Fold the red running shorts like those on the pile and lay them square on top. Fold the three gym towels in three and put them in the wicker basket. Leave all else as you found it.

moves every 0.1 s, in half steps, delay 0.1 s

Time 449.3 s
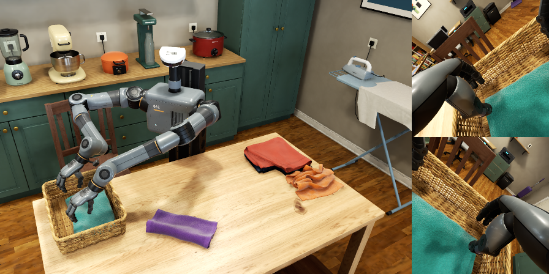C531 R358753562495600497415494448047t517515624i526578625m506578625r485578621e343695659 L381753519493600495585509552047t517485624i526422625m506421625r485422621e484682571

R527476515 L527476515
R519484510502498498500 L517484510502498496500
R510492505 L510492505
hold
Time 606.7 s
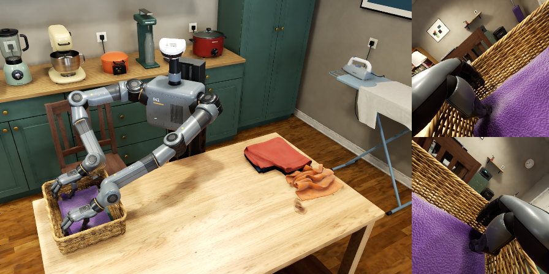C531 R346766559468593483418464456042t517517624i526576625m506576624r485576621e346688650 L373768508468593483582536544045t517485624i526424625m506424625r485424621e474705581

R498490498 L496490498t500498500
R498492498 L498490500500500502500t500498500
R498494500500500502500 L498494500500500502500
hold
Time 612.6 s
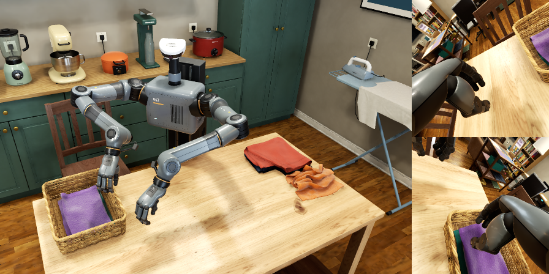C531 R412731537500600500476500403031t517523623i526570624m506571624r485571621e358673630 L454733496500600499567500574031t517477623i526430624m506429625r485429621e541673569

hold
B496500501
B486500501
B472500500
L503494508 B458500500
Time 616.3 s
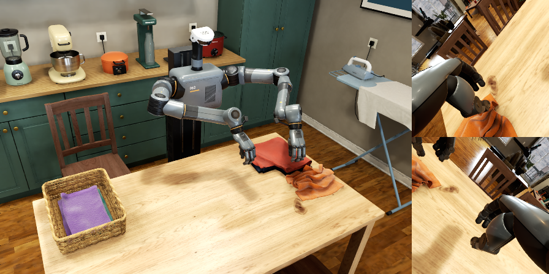C531 R559731595500600500559500420031t517523623i526570624m506571624r485571621e453672613 L617733601501600500486500599031t517477623i526430624m506429625r485429621e617673715

B521500519
R504504496 L506504499 B533501533
B543502545
R510504499 B552502552
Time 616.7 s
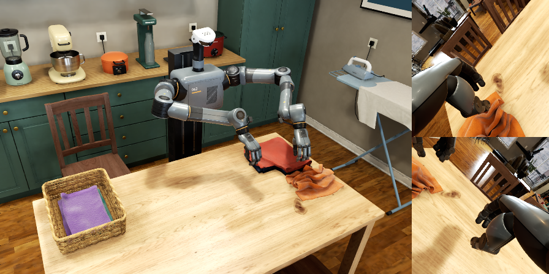C531 R568731592501600500563499423031t517523623i526570624m506571624r485571621e462672604 L626732601501600500481501598031t517477623i526430624m506429625r485429621e621673714

L504502500 B558503556
B560503558
B559503558
B556503553
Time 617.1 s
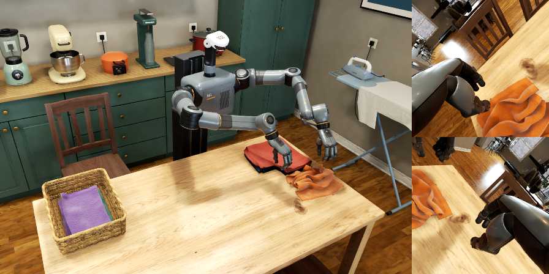C531 R604731587500600500575500434031t517523623i526570624m506571624r485571621e497672582 L660733605501600500465500594031t517477623i526430624m506429625r485429621e635673717

L500498504 B549502547
B540502538
L494496501 B529501527
R492496501 B516501515
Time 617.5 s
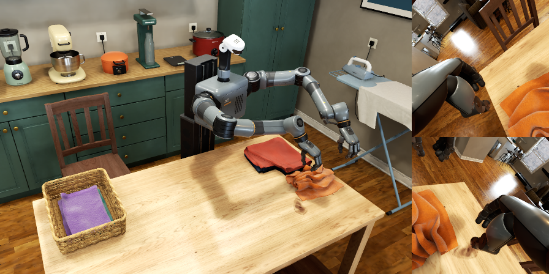C531 R636732587500600500584500446031t517523623i526570624m506571624r485571621e530672566 L689733613500600500452500587031t517477623i526430624m506429625r485429621e647673720

L492494499
R492496499
hold
L500500500
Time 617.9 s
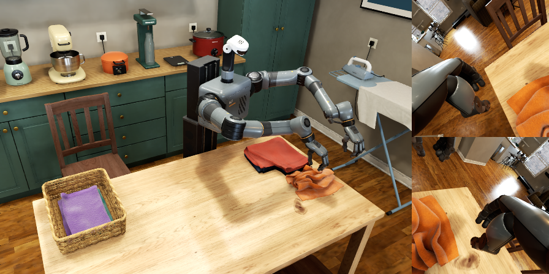C531 R641731587500600500585500448031t517523623i526570624m506571624r485571621e536672564 L693733615500600500449500586031t517477623i526430624m506429625r485429621e650673720

hold
R502502500
hold
hold
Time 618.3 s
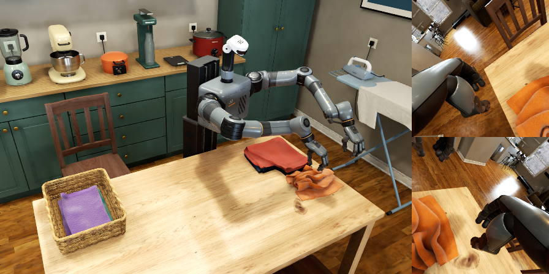C531 R641732587500600500585500448031t517523623i526570624m506571624r485571621e536672564 L693733614500600500449500586031t517477623i526430624m506429625r485429621e650673720

R498506500500502500500 L496506496 B500500500
R498518498500504500500 L497516492
R499528494500506500500 L495528486500498500500
R497534494500506500500 L494534481
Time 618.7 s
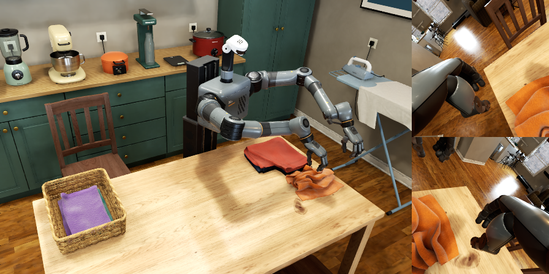C531 R640733587500600500584500446031t517523623i526570624m506571624r485571621e536673564 L692734614500600500449500586031t517477623i526430624m506429625r485429621e650674719

R495544493500508500500 L490544479500496500500
R494554495500510500500 L490552479500496500500
R496558496500512500500 L490556481500496500500
R496558496500512500500e508524501 L493556485500496500500
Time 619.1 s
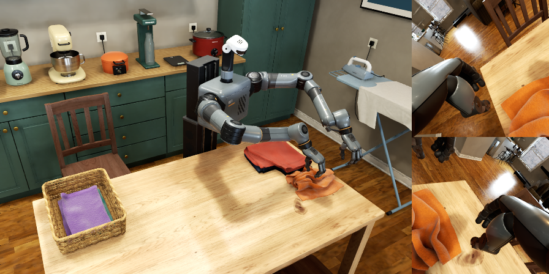C531 R640742586500600500581500441031t517523623i526570624m506571624r485571621e537677563 L690743609500600500447500585031t517477623i526430624m506429625r485429621e650679715

R496558498500510500500e512524503 L497556492
R498556500500508500500 L498558496500498500500
R500558498 L500558498
R500558500 L500558500e499526488
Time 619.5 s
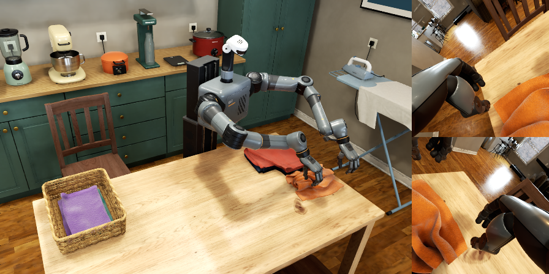C531 R639753585500600500577500436031t517523623i526570624m506571624r485571621e539683564 L689754607500600500446500584031t517477623i526430624m506429625r485429621e650685711

R498550500 L498550500e499522490
R498542500 L500540500e496520496
R500530500 L500530500e496516496
R500522502 L500522500e499512494
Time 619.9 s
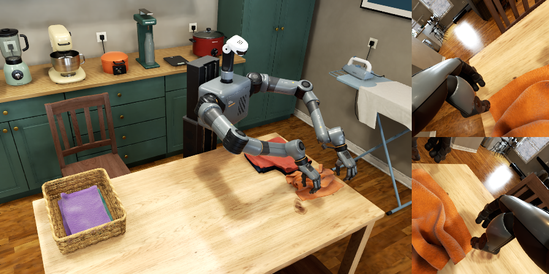C531 R639765585500600500576500435031t517523623i526570624m506571624r485571621e540690565 L689767607500600501445500584031t517477623i526430624m506429625r485429621e650690710

R500512500 L500512500
hold
hold
hold
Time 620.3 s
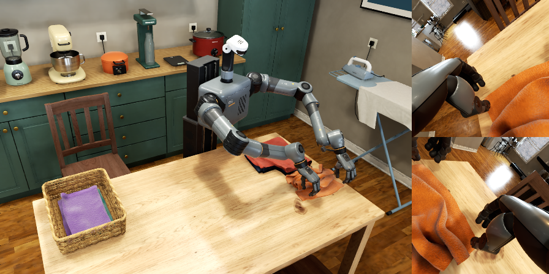C531 R639769585500600500576500435031t517523623i526570624m506571624r485571621e541691566 L689770607500600500445500584031t517477623i526430624m506429625r485429621e650692709

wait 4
R500504502 L498504502
R499510506 L498508504
R499516508 L497516506
R501520508 L497522506
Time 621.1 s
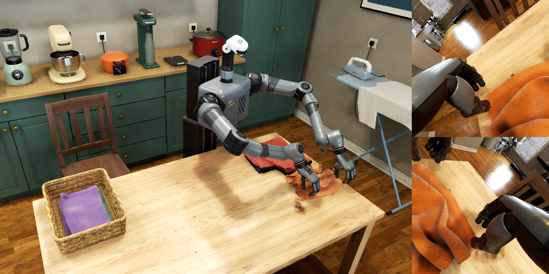C531 R639770586500600500576500435031t517523623i526570624m506571624r485571621e541692566 L689770607500600500445500584031t517477623i526430624m506429625r485429621e650692709

R501526508 L495528506
R501530506e509512507 L496530504
R500530502498500500500 L498528502
R500524502 L500524502
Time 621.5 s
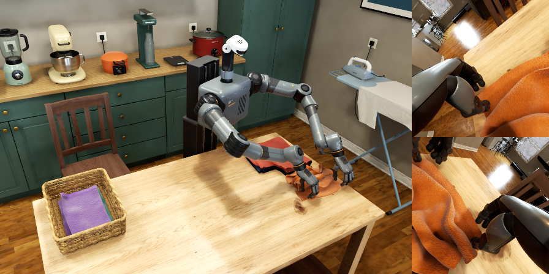C531 R639775587500600500576500435031t517523623i526570624m506571624r485571621e542695567 L688776608500600500445500584031t517477623i526430624m506429625r485429621e649695709

R498520500 L500518500
R500512500 L500512500
L500506500
Lt500500501
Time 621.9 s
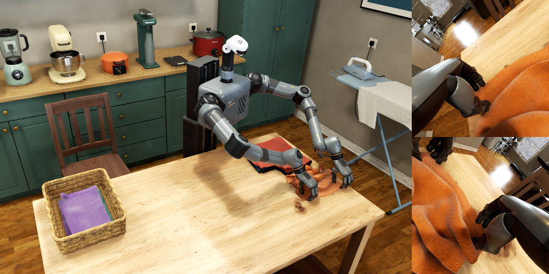C531 R639779587500600499576499435031t517523623i526570624m506571624r485571621e543697568 L688780609500600500445500584031t517477623i526430624m506430625r485429621e649697708

Rt500499501
Ri500501501
Rt500502500i500499500m500498500r500498500 Lt500497500i500502500m500503500r500502500
Rt500505500i500496500m500496500r500496500 Lt500494500i500504500m500505500r500504500
Ri499495500m500496500r500496500 Lm500505500r500504500
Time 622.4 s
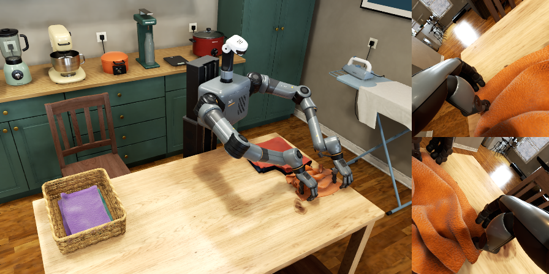C531 R639779587500600499576499435030t517524624i526570625m506570624r485570621e543697568 L688780609500600500445500584029t517476624i526430624m506431625r485430621e649698708

Rt500505500m500496500r500496500 Lt500494500i500504500m500505500r500504500
Rt500505500i500495500m500496500r500496500 Lt500494500i500504500m500505500r500504500
Ri499494500m500496500r500496500 Lt500494499i500504500m500505500r500504500
Rt500505500i499494500m500496500r500496500 Lt500494499i500504500m500505500r500504500
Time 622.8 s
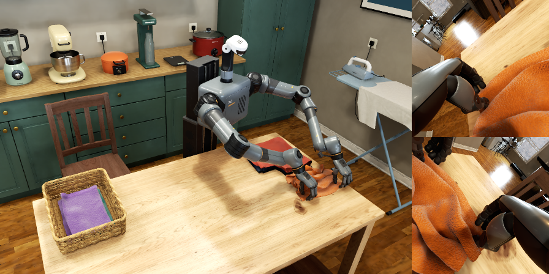C531 R639779587500600500576499435021t516528624i525565625m506565624r486565621e543697568 L688780609500600500445500584019t516471624i525435624m506437625r486435621e649698708

Rt501505500i499494500m500496500r500496500 L502506500t501494500i500504500m500505500r500504500
Rt501505500i499493500m500496501r500496500 Li500504500m500505500r500504500
Rt501506499i499493499m500495500r500496500 Lt500495500i500504500m500505500r500504500
Rt500506500i499493499m500495500r500496500 Lt500494499i500504500m500505500r500504500
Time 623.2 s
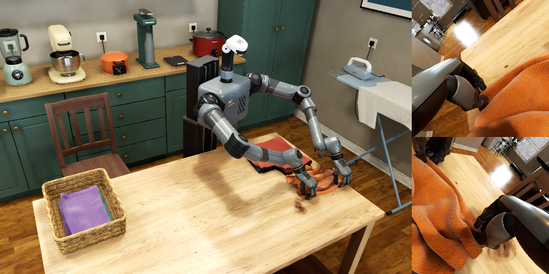C531 R639779587500600499576499435009t517533624i524557625m506560625r486560621e543697568 L688780609500600500445500584007t517465624i525440624m506444625r486440621e649698708

Rt500505500i499493500m500494500r500496500 Lt500493499i500504500m500505500r500504500
Rt500505500m500495500r500495500 Li500504500m500506499r500505500
Rt500502499i499494498m500494499r500495500 Lt501498499i500505500m500507499r500505500
Ri500496499m500493499r500495500 Li500505500m500502499r500505500
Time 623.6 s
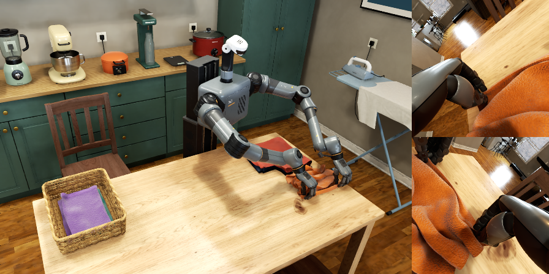C531 R640778587501600499576499435003t517535625i524553625m506555626r487554621e543697568 L688780608501600500445500584002t516464625i524444625m506446626r487445621e649698708

Rt500504499i500498499m500497499r500495500 Li499505500r500505500
Rt501517495i499491497m500496497r500495500 Li500505499r500505500
Rt503529489i499485493m500493495 Lt501491497m500504498
Rt505537482i498479490m500489494 Lt502478492i499510495m500508496
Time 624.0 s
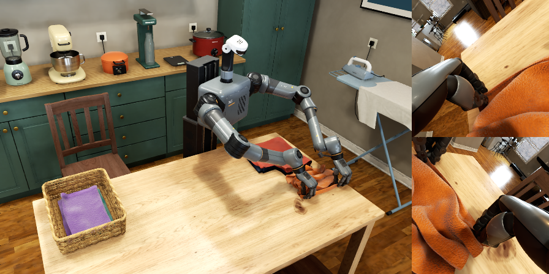C531 R640779587500600499576499435002t517535624i524553625m506554625r487548621e543697568 L688780608501600500445500584001t517466624i524448625m506447625r487451621e649698708

Lt504467486i499517492m500511495
Lt505465483i498519490m500512494
Lt505467484
hold
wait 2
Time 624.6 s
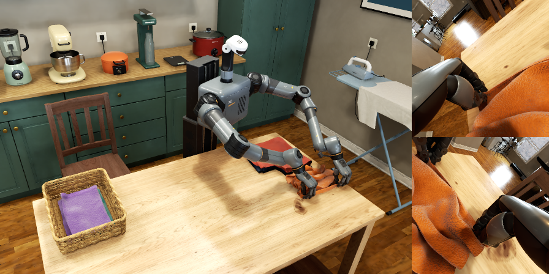C531 R639779587500600499576499435001t517536624i524553625m506555625r487547621e543697568 L688780608500600500445500584000t516462623i524447625m506448625r487453621e649698708

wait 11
R500500496 L502498498
R501492492 L504490496
R503480488 L505480492
R505468488 L505470488
R505458488500502500500 L503458484
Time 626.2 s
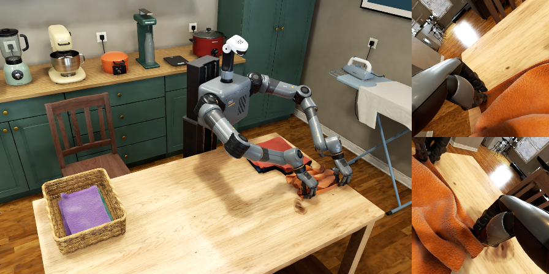C531 R640777586500600500576500435001t517536624i524553625m506555626r487547621e542696567 L689778608500600500445500584000t516462623i524447625m506448625r487453621e649697708

R505454484e497470494 L505454484e503472490
R506450482500502500500e493468493 L505452484498500500500t505468484e505470490
R505450484500502498500e495470493 L503450484
R503450484 L501450484
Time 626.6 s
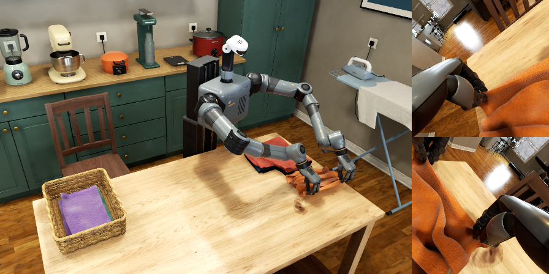C531 R641767583500600500575500434001t517536624i524553625m506555626r487547621e542690566 L690769604500600500445500584000t516461623i524447625m506448625r487453621e649691706

R504450482498502500500 L503448484498502498500
R503450484498504498500 L503450486
R501450486 L503450486
R501450488498502500500 L501450488498500500500
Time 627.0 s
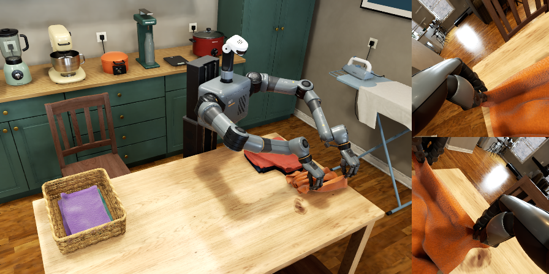C531 R642757579501600499574498433001t517536624i524553625m506555626r487547621e540685565 L691758601501600499446502584000t516461623i524447625m506448625r487453621e650687705

R501448488498504500500 L501448490
R501448494e494470497 L500448496498502498500
R502448498498502498500e496468500 L500450498
R500448498498502498500 L500448500e499472508
